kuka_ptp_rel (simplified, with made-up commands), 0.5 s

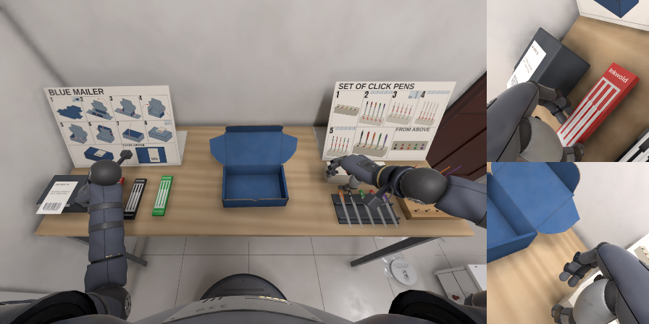R joints 35 85 -66 127 35 -27 42, 434 -284 142, 16 8 -98, 88 44 18, 32, tips 15 23 125, 23 70 126, 7 70 125, -10 40 66, -21 39 60. L joints 5 10 15 101 151 97 -127, 410 466 30, -17 4 -98, -21 -98 0, 35, tips 15 -23 124, 24 -75 126, 6 -72 125, -10 -41 58, -22 -40 53. Torso joints 770. Base. Head 0 54. Camera 123 0 671, 58 0 -81, 0 -100 0

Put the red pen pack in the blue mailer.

R: PTP_REL {A1 0.06, A2 -0.13, A3 0.01, A4 -0.02, A5 0.06, A6 -0.17, A7 -0.07}
R: GRIP(31.5)
L: PTP_REL {A1 -1.28, A2 -2.33, A3 -10.71, A4 14.64, A5 -0.49, A6 6.81, A7 -10.33}
L: GRIP(20.9)
L: SET_thumb({thumb_x 0.8, thumb_y -0.7, thumb_z -0.2})
L: SET_index({index_x 0.2, index_y -1.1, index_z -0.3})
L: SET_middle({middle_x 0.0, middle_y -1.0, middle_z 0.2})
L: SET_ring({ring_x -0.4, ring_y -1.7, ring_z -1.4})
L: SET_little({little_x -0.4, little_y -1.0, little_z -0.9})
